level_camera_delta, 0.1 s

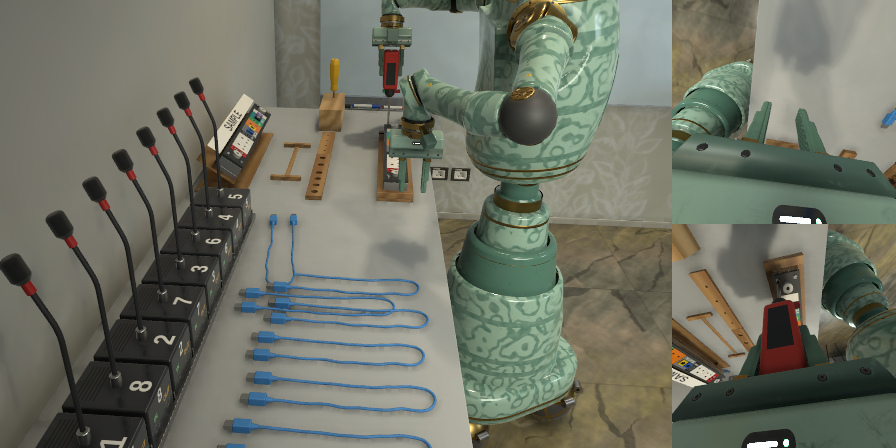R 164 458 1811, -1 94 -34, 100 0 -3, 42. L 174 562 1245, 0 100 0, -100 0 7, 35. Base. Camera 1474, 1 47 88, 100 -1 0

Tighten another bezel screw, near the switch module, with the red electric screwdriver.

R500495499499498501490 L500500500 B500500500
